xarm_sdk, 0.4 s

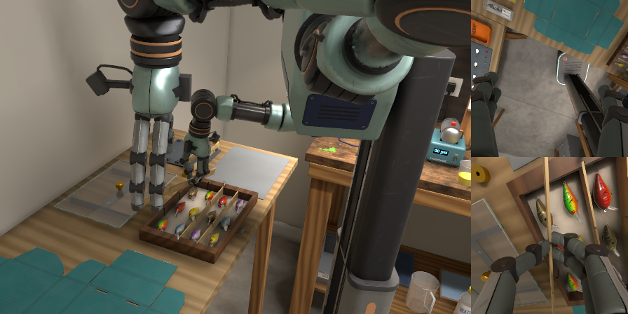R 335 -296 84, 12 -4 -99, -77 62 -12, 0, tips 0 -6 145, 12 8 146, -12 8 146. L 314 327 461, 0 0 -100, 0 -100 0, 126, tips 0 75 145, 12 -74 147, -12 -74 147. Base. Camera 212 856 763, 0 -89 -46, -100 -3 7
right.set_servo_cartesian([335.3, -296.0, 83.7, -173.3, 2.5, -128.4])
right.set_gripper_position(0)
right.move_thumb(0.0, -6.2, 144.9)
right.move_index(11.5, 7.7, 146.0)
right.move_middle(-11.5, 7.6, 146.2)
left.set_servo_cartesian([313.8, 327.0, 460.5, -180.0, 0.1, 0.0])
left.set_gripper_position(850)
left.move_thumb(0.0, 75.1, 145.4)
left.move_index(11.5, -74.1, 146.5)
left.move_middle(-11.5, -74.1, 146.5)
base.move(0.0, 0.0, 0.0)

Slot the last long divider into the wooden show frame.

right.set_servo_cartesian([321.6, -264.3, 70.0, -171.8, 2.2, -110.2])
right.set_gripper_position(3)
right.move_thumb(0.0, 18.2, 129.8)
right.move_index(11.5, -11.0, 136.3)
right.move_middle(-11.5, -11.7, 135.8)
left.set_servo_cartesian([314.0, 327.4, 460.4, -180.0, 0.2, 0.0])
base.move(0.2, 0.0, 0.0)
